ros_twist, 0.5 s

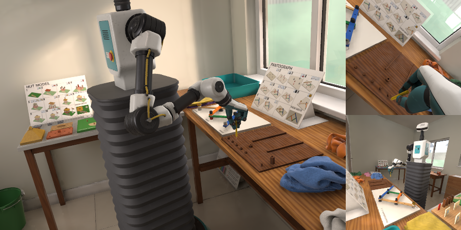R 299 -286 144, 1 0 -100, 100 -8 1, 0, tips 15 37 125, 16 54 126, 6 45 65, -10 42 58, -22 41 52. Base. Camera -428 -1197 634, 41 85 -34, 87 -47 -12

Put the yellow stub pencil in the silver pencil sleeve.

twist: {linear: {x: 0.000, y: -0.001, z: 0.000}, angular: {x: 0.00, y: 0.00, z: 0.00}}
gripper: {position: 0.000}
thumb: {thumb_x: 0.000, thumb_y: 0.000, thumb_z: 0.000}
index: {index_x: 0.000, index_y: 0.000, index_z: 0.000}
middle: {middle_x: 0.000, middle_y: 0.000, middle_z: 0.000}
ring: {ring_x: 0.000, ring_y: 0.000, ring_z: 0.000}
little: {little_x: 0.000, little_y: 0.000, little_z: 0.000}
cmd_vel: {linear: {x: 0.000, y: 0.000}, angular: {z: 0.096}}
